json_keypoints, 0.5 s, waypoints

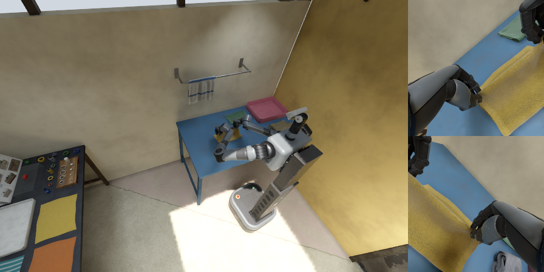R 618 -51 101, -4 -1 -100, 99 10 -4, 0, tips 17 42 123, 25 59 124, 6 58 124, -13 54 121. L 616 157 105, -4 0 -100, -99 11 4, 1, tips 17 -41 123, 25 -58 124, 6 -59 125, -13 -53 121. Base. Camera -345 946 1469, 56 -35 -75, -48 -87 5
{"right": {"points": [622.6, -49.8, 220.7, 607.9, -51.8, 101.2, 627.8, -49.8, 100.4], "thumb": [16.8, 42.4, 123.3], "index": [24.6, 59.2, 124.0], "middle": [5.6, 58.1, 124.1], "ring": [-13.2, 53.7, 121.3]}, "left": {"points": [620.9, 156.8, 224.4, 606.0, 157.9, 104.9, 627.0, 155.7, 104.1], "thumb": [17.5, -40.7, 122.8], "index": [24.5, -58.0, 123.9], "middle": [5.6, -58.7, 124.8], "ring": [-13.1, -53.1, 120.9]}, "base": [0.0, 0.0, 0.000]}

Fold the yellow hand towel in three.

{"right": {"points": [638.6, -50.6, 209.5, 624.1, -52.6, 90.0, 644.6, -50.6, 89.2], "thumb": [23.2, 79.8, 100.9], "index": [22.7, 38.6, 115.1], "middle": [5.6, 45.8, 118.5], "ring": [-13.7, 54.2, 120.5]}, "left": {"points": [636.8, 156.8, 212.7, 623.0, 157.6, 93.1, 642.9, 155.5, 92.5], "thumb": [23.1, -76.9, 101.8], "index": [22.7, -37.7, 114.4], "middle": [5.6, -46.6, 118.7], "ring": [-13.6, -53.7, 120.9]}, "base": [0.3, 0.0, 0.000]}
